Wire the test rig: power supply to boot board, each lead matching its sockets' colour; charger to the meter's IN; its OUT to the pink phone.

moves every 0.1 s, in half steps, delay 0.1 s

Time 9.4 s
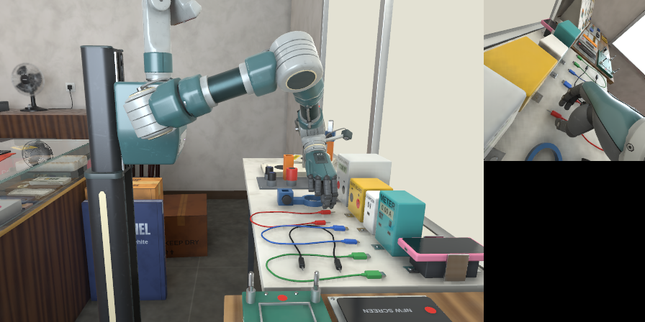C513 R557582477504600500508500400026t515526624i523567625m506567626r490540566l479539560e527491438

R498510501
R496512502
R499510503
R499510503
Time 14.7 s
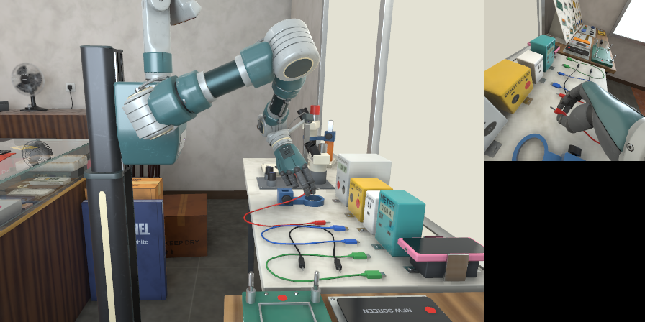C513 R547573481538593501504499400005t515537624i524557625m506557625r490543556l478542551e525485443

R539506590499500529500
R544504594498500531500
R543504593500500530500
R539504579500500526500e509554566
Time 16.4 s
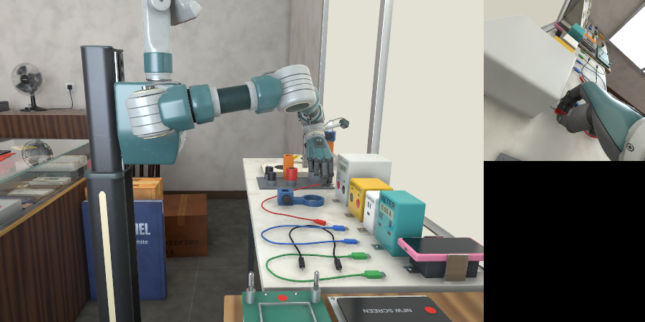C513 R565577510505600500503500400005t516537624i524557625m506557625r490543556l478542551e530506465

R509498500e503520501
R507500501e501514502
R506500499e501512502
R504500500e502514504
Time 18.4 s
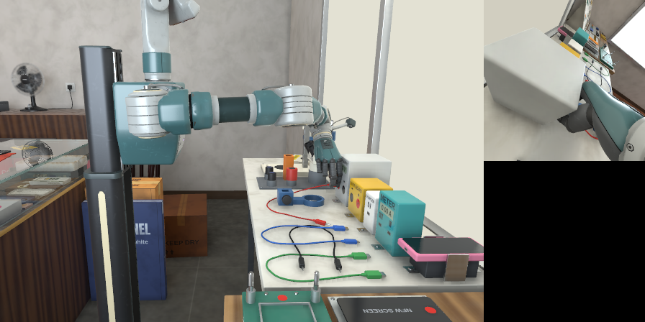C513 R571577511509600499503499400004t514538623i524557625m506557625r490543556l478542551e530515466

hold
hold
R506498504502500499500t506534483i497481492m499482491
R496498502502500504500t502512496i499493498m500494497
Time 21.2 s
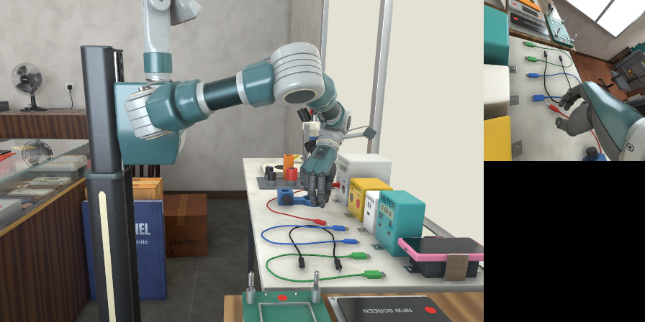C513 R551578462503600498437501423021t515529624i524565625m507565625r490540566l479539560e525498422

R494520492
R497510497
hold
hold
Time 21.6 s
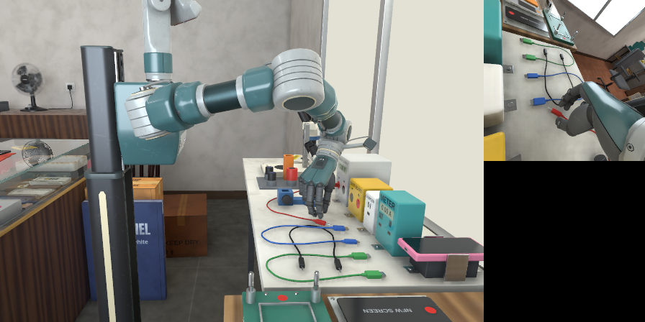C513 R550581460502600497436500423021t515529624i524565625m507565625r490540566l479539560e525499422

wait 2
R498500501
R497504499
R497508497500502500500
R497510499
R498510501
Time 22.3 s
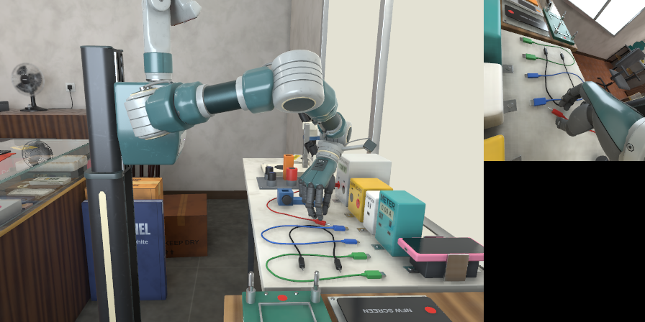C513 R550583460502600498436500423021t515529624i524565625m507565625r490540566l479539560e525500421

R499510503
R499508503
R498508501
R498508501
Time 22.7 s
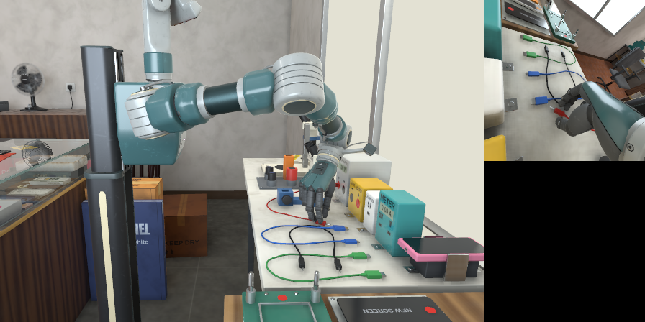C513 R550585460502600498436500423021t515529624i524565625m507565625r490540566l479539560e526501422

R498508501
R498508501
R498508501
R499508503
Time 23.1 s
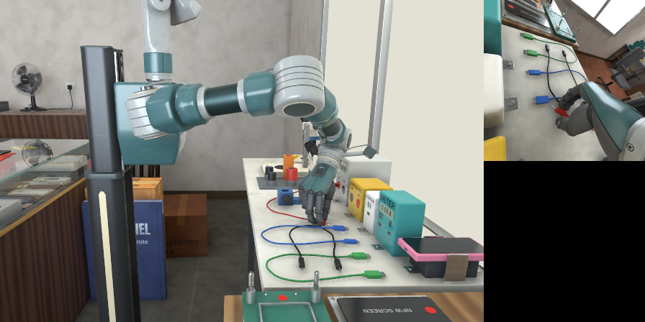C513 R550587460502600497436500423021t515529624i524565625m507565625r490540566l479539560e526502422

R498498501
R498498501m499500501
hold
hold
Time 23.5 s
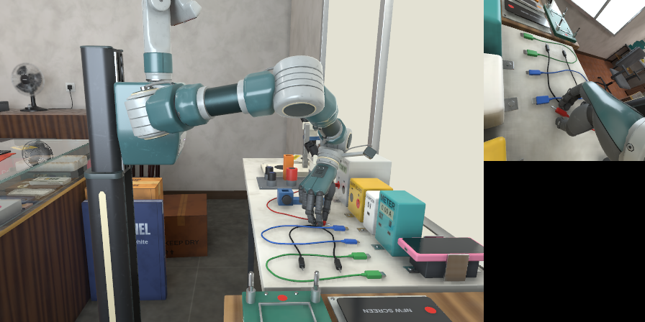C513 R550587460502600497436500423022t515529624i524565626m506565626r490540566l479539560e526502422

R497500503
hold
Rm501500500
R497502503
R497504503t500504500i500496500m500496500
Rt500505500i500495500m500495500
Rt500505500i500494500
Rt500505500i500494500m500495500
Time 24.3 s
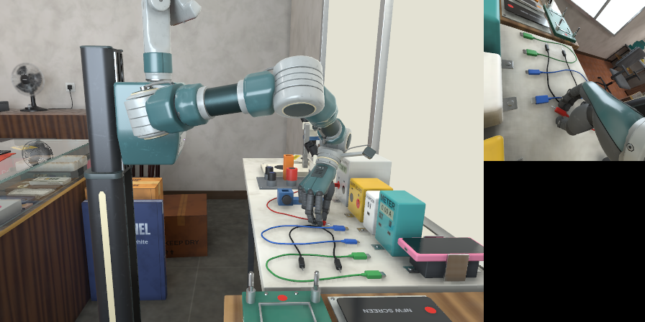C513 R550587460502600497436499423015t515532625i524562626m506562625r490540566l479539560e526503422

Rt500505500i500494500m500495500
Rt500506499i500493499m500495500
Rt500501499i500494499m499500500
Rt501512496i499494498m499496498r500500499l500500499
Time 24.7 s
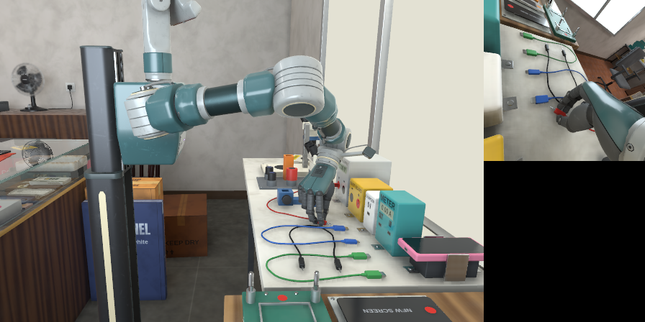C513 R550587460502600497436499423008t515534625i524557626m507557626r490540566l479539560e526502422

Rt502521492i498491496m499492496r500500497l501500497
Rt504528489i497488495m500488494
R499500503t504526489i497488495r500500497
R499490503m499488494r500500497l501500497
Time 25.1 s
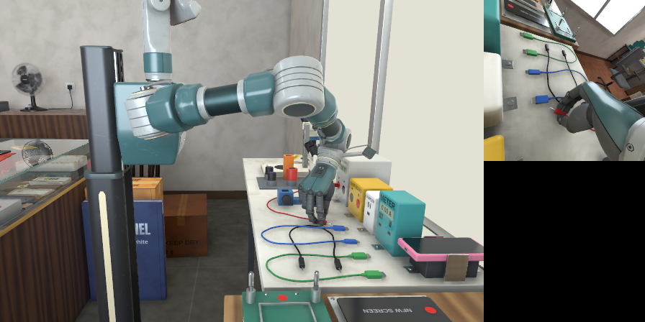C513 R550587460502600497436499423005t515536624i525556626m507557625r490540564l479539557e526503422

R502478505500496500500
R512456512499482498500i497487495r500500497
R523448518499464498500r500500497l500500498
R527460521499452498500
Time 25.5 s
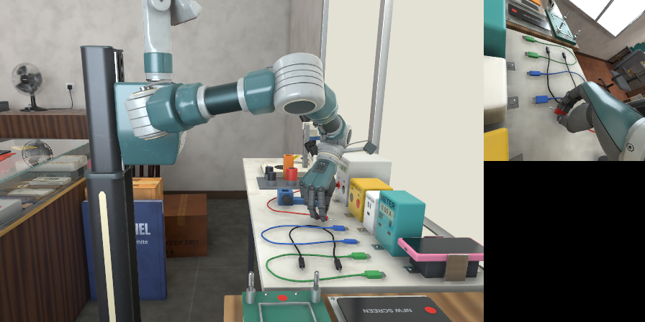C513 R552581461503600498443500418005t515537624i525556626m506557625r491540560l480539554e526498424

R529482520499444498500t503524490r500501497l500501498
R529492520499442498500
R529492520497444499500
R528494518497450499500i496486494r499501499l500501499
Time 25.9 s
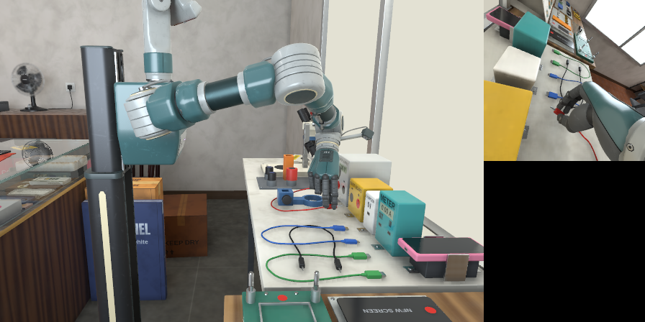C513 R559577465504600499478500402005t515537624i525557626m506557625r491541557l479540552e526496427

R524498516499462498500
R524500509499478498500
R521502504500490500500r500501499l500501499
R512502503500496500500
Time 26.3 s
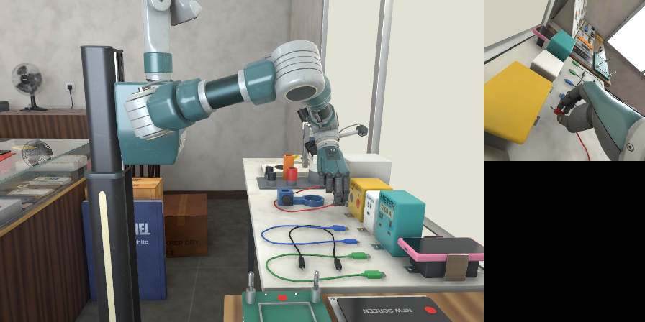C513 R565577468504600499502499400005t515537624i524557626m506557625r490542557l479541551e526495429

hold
hold
hold
hold
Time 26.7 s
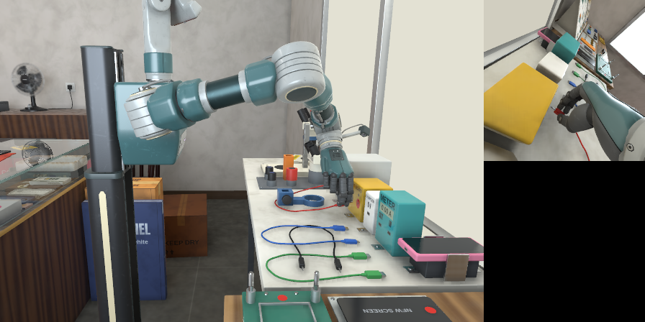C513 R565577468504600500503499400005t515537624i524557626m506557625r490542556l478542551e527495429

R504498498500490500500
R509498496500484500500
R510498498500486500500e497492499
R509500500
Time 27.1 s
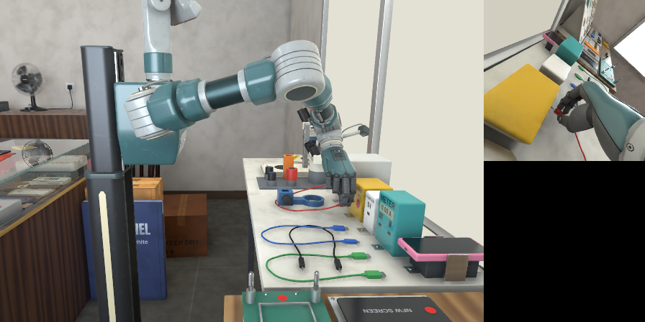C513 R567577467504600500511500401005t515537624i524557626m506557625r490542556l478542551e526494428

R508498503
R508498503
R507498501
R505500502
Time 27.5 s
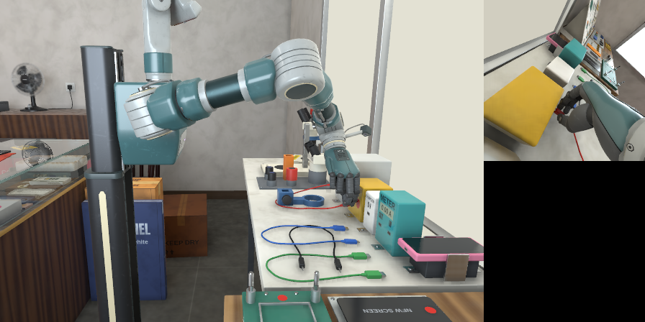C513 R569577467504600500512500401005t514537624i524557626m506557625r490542556l478542551e526494429

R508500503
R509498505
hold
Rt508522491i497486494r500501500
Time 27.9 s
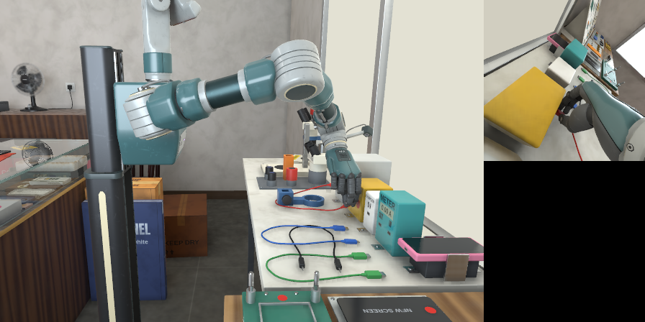C513 R570577467504600500511500401003t511538623i523556626m506557625r490542556l478542551e526495429

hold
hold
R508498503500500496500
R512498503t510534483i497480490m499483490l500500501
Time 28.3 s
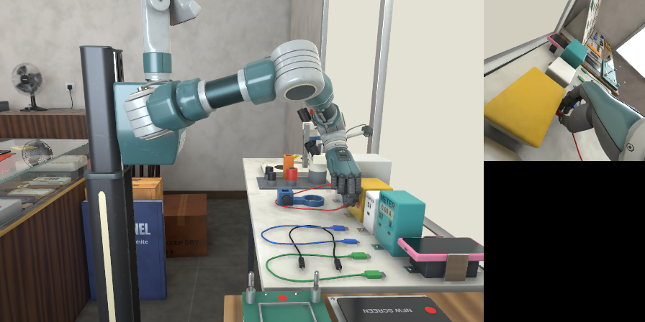C513 R570577468504600500512499401003t511538623i523556626m505557625r490543556l478542551e527495429

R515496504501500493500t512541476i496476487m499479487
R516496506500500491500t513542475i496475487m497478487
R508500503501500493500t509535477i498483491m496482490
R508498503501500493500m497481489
